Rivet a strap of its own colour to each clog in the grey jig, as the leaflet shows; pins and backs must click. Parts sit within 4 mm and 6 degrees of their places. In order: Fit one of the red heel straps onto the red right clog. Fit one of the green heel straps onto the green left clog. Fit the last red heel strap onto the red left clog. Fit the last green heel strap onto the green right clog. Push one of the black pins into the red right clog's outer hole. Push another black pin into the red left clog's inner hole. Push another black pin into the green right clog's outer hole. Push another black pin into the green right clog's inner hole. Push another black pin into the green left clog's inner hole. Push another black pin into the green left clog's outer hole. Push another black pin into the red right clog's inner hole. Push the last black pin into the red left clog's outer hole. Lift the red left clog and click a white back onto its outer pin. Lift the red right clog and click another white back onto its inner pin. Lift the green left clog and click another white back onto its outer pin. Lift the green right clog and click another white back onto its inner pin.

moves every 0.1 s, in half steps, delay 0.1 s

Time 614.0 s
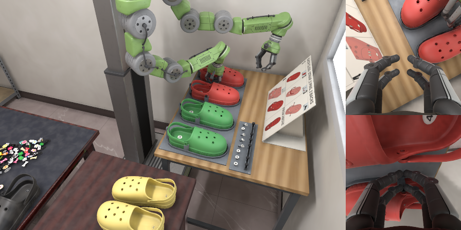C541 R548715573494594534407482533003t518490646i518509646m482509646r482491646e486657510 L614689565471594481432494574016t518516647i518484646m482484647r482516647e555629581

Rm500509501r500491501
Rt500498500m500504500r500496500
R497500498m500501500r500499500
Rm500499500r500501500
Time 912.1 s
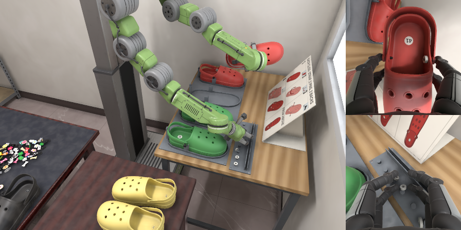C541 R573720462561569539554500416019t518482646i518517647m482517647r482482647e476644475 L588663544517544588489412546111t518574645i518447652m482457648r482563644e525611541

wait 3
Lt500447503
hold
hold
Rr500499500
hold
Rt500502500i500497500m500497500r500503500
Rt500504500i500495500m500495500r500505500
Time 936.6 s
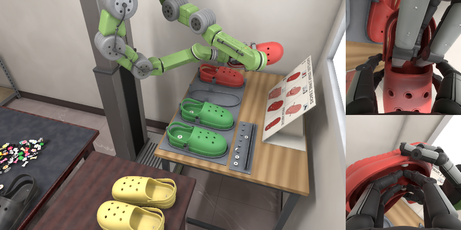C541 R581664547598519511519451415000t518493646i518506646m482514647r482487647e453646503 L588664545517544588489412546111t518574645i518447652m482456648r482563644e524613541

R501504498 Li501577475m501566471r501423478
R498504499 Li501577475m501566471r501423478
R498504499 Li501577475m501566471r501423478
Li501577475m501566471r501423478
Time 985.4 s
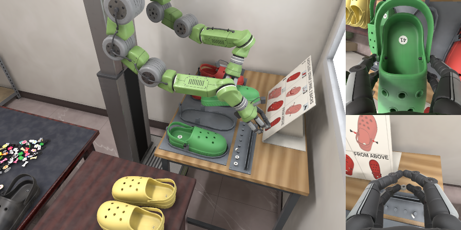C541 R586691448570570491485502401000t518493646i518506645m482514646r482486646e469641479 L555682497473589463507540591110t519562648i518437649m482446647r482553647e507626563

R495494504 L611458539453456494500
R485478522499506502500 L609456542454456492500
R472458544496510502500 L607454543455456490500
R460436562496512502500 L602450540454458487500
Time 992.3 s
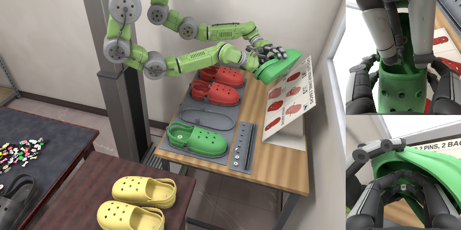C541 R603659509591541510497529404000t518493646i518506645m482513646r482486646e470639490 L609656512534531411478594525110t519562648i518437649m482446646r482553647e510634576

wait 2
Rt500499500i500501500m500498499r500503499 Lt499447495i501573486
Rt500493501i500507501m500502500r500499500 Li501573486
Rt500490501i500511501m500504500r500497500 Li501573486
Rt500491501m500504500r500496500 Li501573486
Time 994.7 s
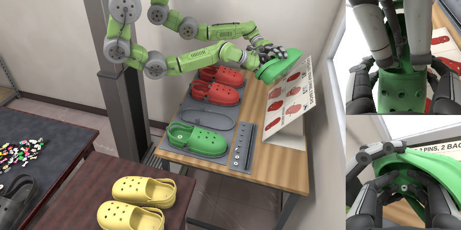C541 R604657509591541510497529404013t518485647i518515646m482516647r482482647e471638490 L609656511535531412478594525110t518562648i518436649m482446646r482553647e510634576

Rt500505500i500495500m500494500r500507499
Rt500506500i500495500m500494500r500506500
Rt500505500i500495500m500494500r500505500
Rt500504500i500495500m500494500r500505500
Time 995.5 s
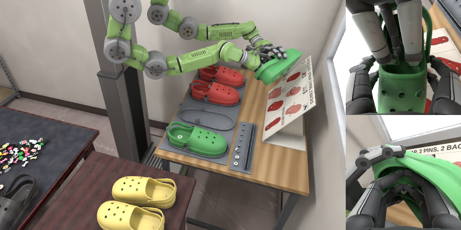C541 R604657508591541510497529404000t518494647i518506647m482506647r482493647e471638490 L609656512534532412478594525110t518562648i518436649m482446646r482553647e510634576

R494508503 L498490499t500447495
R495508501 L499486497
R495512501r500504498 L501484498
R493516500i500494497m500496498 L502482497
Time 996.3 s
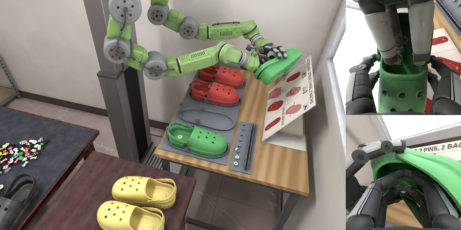C541 R604658509591539510497530405000t518494647i518507647m482504645r482494646e470639490 L609655511534533412478594526110t518564648i518438649m482447647r482554647e511634576

R487534502m500500499 L507468495i500578481r500427473
R487538502 L507464495m500571471
R485538503m500501500r500501499 L507464495t500442497i500575480
R485542503r500501499 L507462495
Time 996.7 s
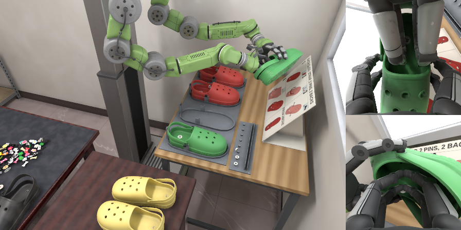C541 R604658509592538510498530405000t518494646i518507647m482504644r482493645e470639490 L609654511533533412478594527110t518570645i518444650m482453648r482560645e511634576

R485544503r500501499 L507460495i500572479m500565471r500421475
Rm500502500
L507464495t500436500
Rr500502500
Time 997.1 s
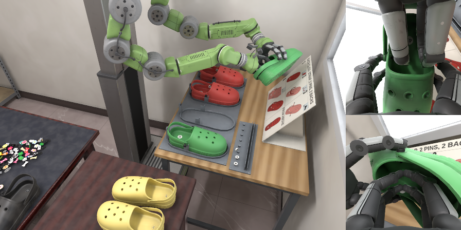C541 R604659509592538510498531405000t518494646i518507647m482504643r482492645e470640490 L609653511533533412478594527110t518576643i518450651m482459648r482566643e511633576

Ri500496498 Lr500417477
Rt500503498 Lt500435501
Rr500501499
R486534501m500503501
R488526500t500502499i500496498
R492516498r500501500
R495506497
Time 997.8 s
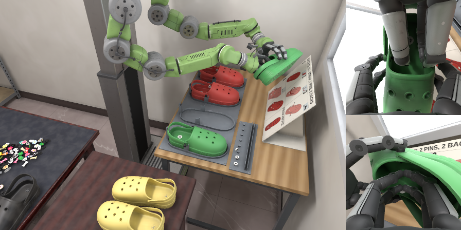C541 R604658509592539510497530405000t518494646i518506646m482504643r482491644e470639490 L609653511533533412478594526110t518576642i518450651m482459648r482566643e511633576

R498496496
R499486497
R498482496m500502501
R495480497
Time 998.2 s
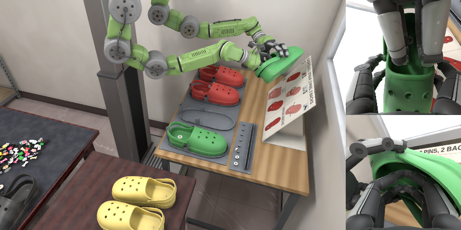C541 R605655508591541510497530405000t518494646i518506646m482506644r482491645e472638490 L610650510534532411478594525110t518575643i518449651m482458648r482565643e512633575

R488478497m500499500r500503499 Li500569478
R478478499m500498500r500504499
R461480500m500497500
R447480500
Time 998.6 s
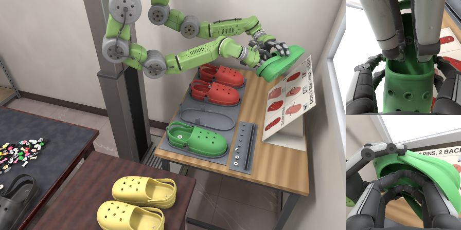C541 R602651508591541510497529404000t518494646i518506646m482506645r482493645e470637489 L611649510534531411478594525110t518575643i518449651m482458648r482565643e512632575

R436478500
R427476499r500503499 Lm500562471
R424482491499500497500t500500499i500499499m500499500r500501500 L497498501
R427492479500502496500t500493500i500506500m500506501r500495501
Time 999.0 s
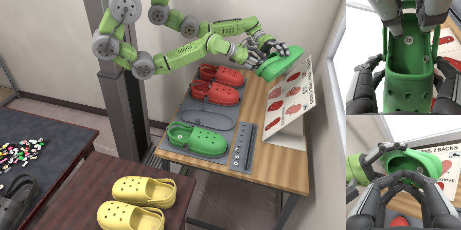C541 R588647508591541510497529404000t518494646i518506646m482506645r482492645e458637488 L610649510534531411478594525110t519575643i518449651m482458648r482565643e512632575

R437506457501504491500t500487500i500513500m500513501r500488501
R450524434498504487500t500487501i500514501m500514501r500488501
R465540417499506486500i500510501m500510501
R475550407500506484500t500497500
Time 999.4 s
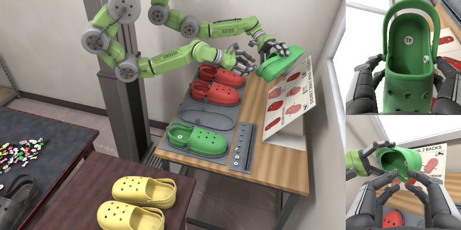C541 R576649497594535507497529404021t518481646i518518647m482517646r482482646e442638485 L610649510534531411478594525110t519575643i518449651m482458648r482565643e512632575

R481550408497506485500i500501500m500501500r500499500 L496494500505502507500
R483546414496506486500t500501500 L492490502512506519500
R484546419495504488500i500499500r500501500 L485484505522510526500
R485546422497504489500 L483480509532514532500
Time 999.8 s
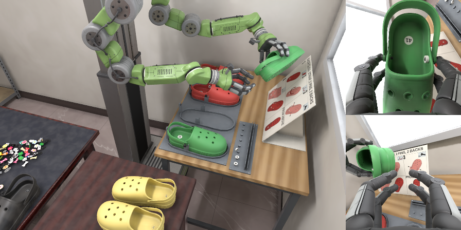C541 R572660478597525504496528404024t518480646i518520647m482520646r482480646e435642488 L609648511528540413470590531110t519575643i518449651m482458648r482565643e514630575

R486548420496504491500t500501500m500499500 L482480515543516534500
R485552415495502493500i500499500r500501500 L484480521549518531500
R483560409492500493500 L483482525554522522500
R479566405491498492500 L486484529558524515500
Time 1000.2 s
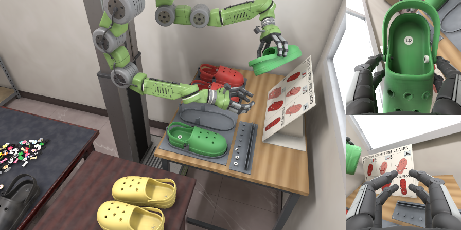C541 R569671460598519502497526403022t518481646i518519647m482519646r482481646e437650491 L605646515506569428457567561110t519575643i518449651m482458648r482565643e525618573

R476574401490496494500 L488490532561524505500m500563470
R475578400488496497500 L487494534561526498500t500437500
R473586403485492503500 L488500537561526494500
R468594415483486506500 L488506537560526488500i500570478m500563470r500419477
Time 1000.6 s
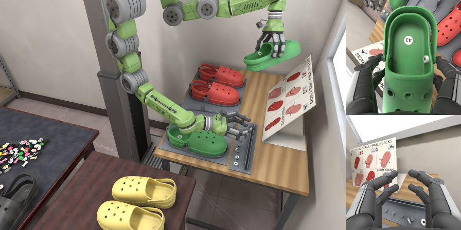C541 R565687439599515504501518402022t518481646i518519647m482519646r482481646e447656488 L603645523494593464469532589110t519574643i518449651m482458648r482564643e533605566

R466592432481482510500 L490514538561526487500
R466584450479480513500 L490518538561524487500
R472566468483482513500 L491524539563520488500
R480546486489486512500 L490530541563518488500
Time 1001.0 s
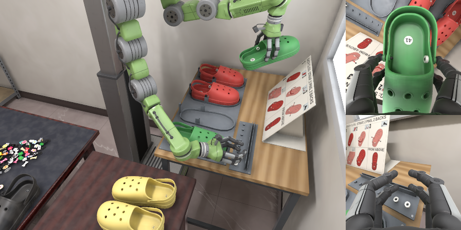C541 R558706425596522514514504401022t518481646i518519647m482519646r482481646e458656474 L601649532500600508487492599110t519574643i518448651m482457648r482564643e533603558

R488524497492492509500e512488475 L491536543564514489500t500438500
R495508501e507490488 L491542543566510490500i500571477
Re503494495 L492546542565506491500
L492552542565500496500
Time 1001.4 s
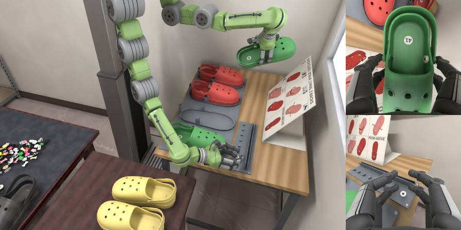C541 R556711424594528518519500402022t518481646i518519647m482519646r482481646e461654469 L600657541509585552493449585110t519574643i518448651m482457648r482564643e530610551

L493552540558494499500
L494548534551490499500
Re501498498 L496538528539490500500e531508470
L495526520527494502500e526506478
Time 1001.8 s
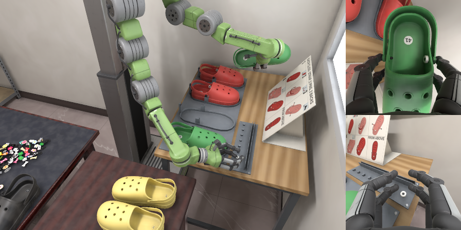C541 R556711424594528518518500402022t518481646i518519647m482519646r482481646e461654469 L599667550505557582489419557110t519574643i518448651m482457648r482564643e533615544

Re500502500 L495512513513496501500e516504488
L496502507
hold
hold
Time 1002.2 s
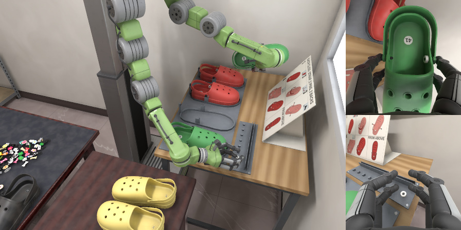C541 R556711424594528518518501402022t518481646i518519647m482519646r482481646e461654469 L599669552503549587488414549110t519574643i518448651m482457648r482564643e537616541

hold
hold
hold
R501498503
hold
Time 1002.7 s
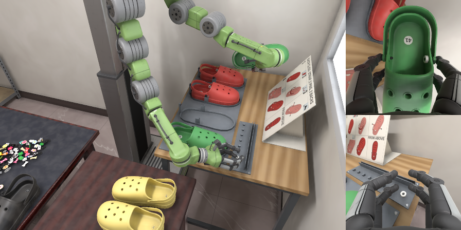C541 R556711424594528518518501402022t518481646i518519647m482519646r482481646e461654469 L599669552503550587488414550110t519574643i518448651m482457648r482564643e537616541

hold
hold
hold
hold
hold
hold
Lt500439501
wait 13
Li501572477
Li501572477
Li501572477
Li501572477
Li501572477
Li501572477
R499500502499500502500 Li501572477
R501508503497498510500 Li501572477
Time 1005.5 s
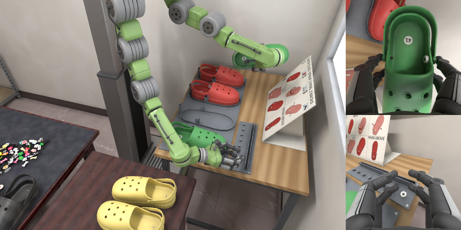C541 R557711424594528518518500402022t518481646i518519647m482519646r482481646e461654469 L599669552503550587488414550110t519574643i518448651m482457648r482564643e537616541

R501516503495496516500 Li501572477
R501520503495496516500 Li501572477
R501522503496496514500 Li501572477m501563470
R501518503 Li501572477m501563470
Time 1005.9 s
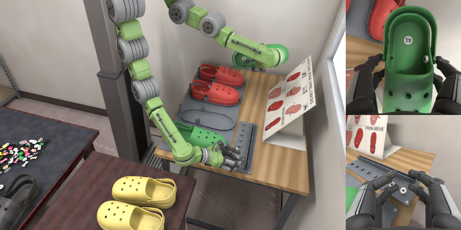C541 R557716424591538519521500402022t518481646i518519647m482519646r482481646e462654468 L599669552503550587488414550110t519574643i518448651m482457648r482564643e537616541

R501514503500498504500 Li501572477m501564470r501419478
R498508503 Li501572477m501564470r501419478
R499502502 Li501572477m501564470r501419478
Li501572477m501564470r501419478
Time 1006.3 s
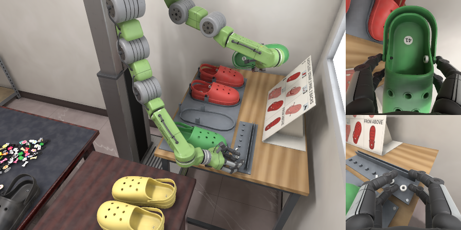C541 R557719424589541520522500402022t518481646i518519647m482519646r482481646e463654467 L599669552503550587488414550110t519574643i518448651m482457648r482564643e536616541

Lt499440501i501572477m501564470r501419478
Li501572477m501564470r501419478
Li501572477m501564470r501419478
Li501572477m501564470r501420478
Li501572477m501564470r501420478
Li501572477m501564470r501420478
Lt500440501i501572477m501564470r501420478
Li501572477m501564470r501420478
Li501572477m501564470r501420478
Li501572477m501564470
Li501572477m501564470
Li501572477m501564470
Li501572477m501564470
Li501572477m501564470
Li501572477m501564470
Li501572477m501564470
Li501572477m501564470
Li501572477
Li501572477
Li501572477
Li501572477
Li501572477
Li501572477
Li501572477
Li501572477
Li501572477
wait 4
Rt500502500i500497500m500498500r500502500
Rt500505500i500495500m500495500r500505500
Ri500495500
Rt500505500i500494500m500495500r500505500 Lt500441501
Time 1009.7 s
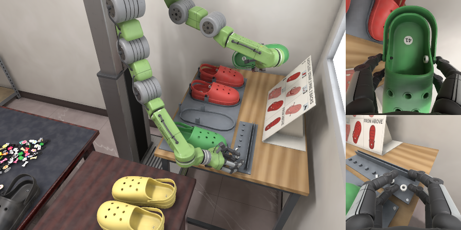C541 R557719424589541520522500402018t518483646i518517647m482517646r482483646e463654467 L599669552503550587488414550110t518574643i518448651m482457648r482564643e537616541

Rt500505500i500494500m500495500r500505500
Rt500505500i500494500m500500499r500501500
Rt500505500i500494500m500501500r500500499
Rt500505500i500494499r500500499
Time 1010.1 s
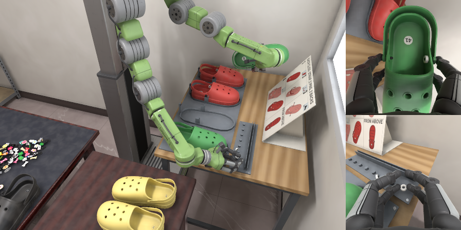C541 R557719424589541520522500402005t518489646i518510647m482514647r482486647e463654467 L599669552503550587488414550110t518574643i518448651m482457648r482564643e537616541

Rt500505500i500495500
Rt500501499i500497499m500497499r500503499
Rt500502498i500495497m500494498r500506498
R497496501i500495497
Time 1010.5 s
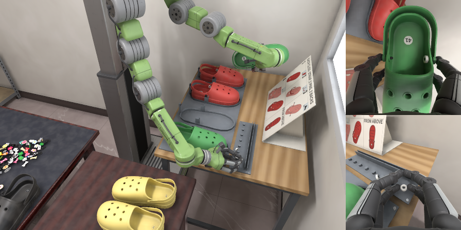C541 R557719424589541520522500402000t518493647i518507647m482515647r482485647e463654467 L599669552503550587488414550110t518574643i518448651m482457648r482564643e537616541

R497492501t500504498i500494497m500494498r500507498
R499486502t500504499i500495498
R499482502
R499482502498500499500
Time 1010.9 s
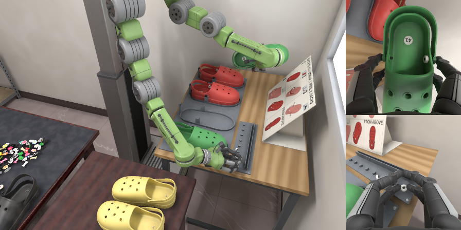C541 R557718424589541520522500402000t518493646i518505646m482514646r482487646e463654467 L599669552503550587488414550110t518574643i518448651m482457648r482564643e537616541

R498486503
hold
R499494502
hold
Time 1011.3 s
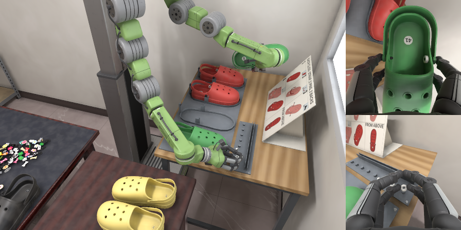C541 R557715424589541520522499402000t518493646i518506646m482514646r482487646e462654469 L599669552503550587488414550110t518574643i518448651m482457648r482564643e537616541

R499498502t500502499i500495498
hold
hold
hold
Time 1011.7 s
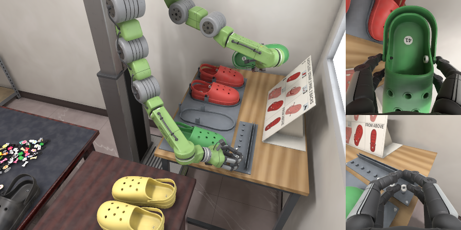C541 R557715424589541520522499402000t518493646i518505646m482514646r482487646e462654469 L599669552503550587488414550110t518574643i518448651m482457648r482564643e537616541

hold
R501482514497500501500i500496498
R504464533495500504500
R506448557491498508500
R511438578485498510500
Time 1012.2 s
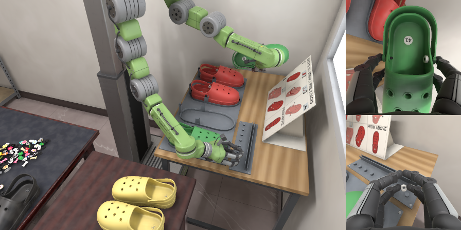C541 R558710429588543519522498403000t518493646i518505646m482514646r482487646e460654473 L599669552503550587488414550110t518574643i518448651m482457648r482564643e537616541

R515434599482496511500
R517436614480496511500
R519442624480494511500
R519448627481494510500
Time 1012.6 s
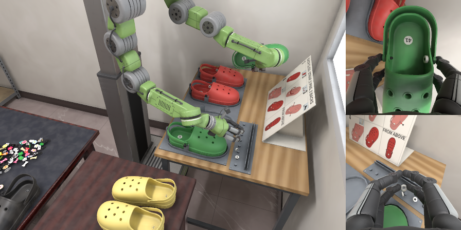C541 R561697450583554514525486404000t518493646i518506646m482514646r482487646e449653487 L599669552503550587488414550110t518574643i518448651m482457648r482564643e537616541

R517456627483492506500
R516462629484490504500 Li500573477
R514470633483490502500
R514474635485490498500
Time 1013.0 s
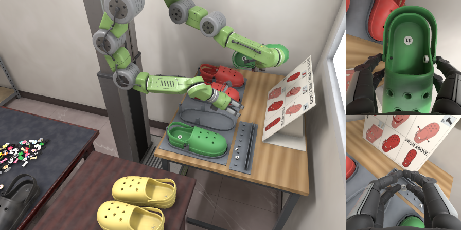C541 R565688477580559510531474408000t518493646i518506646m482514646r482487646e440650489 L599669552503550587488414550110t518574643i518448651m482457648r482564643e537616541

R513476634487488495500
R510476635489486491500
R506474633490486485500
R503470631490484481500
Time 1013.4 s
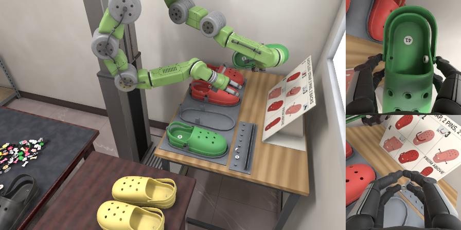C541 R567683506582556511536464414000t518493646i518506646m482514646r482487646e440649485 L599669552503550587488414550110t518574643i518448651m482457648r482564643e537616541

R499460626494484474500
R497448616497484468500 Lt500442502
R502444600498484467500
R509448584499486469500
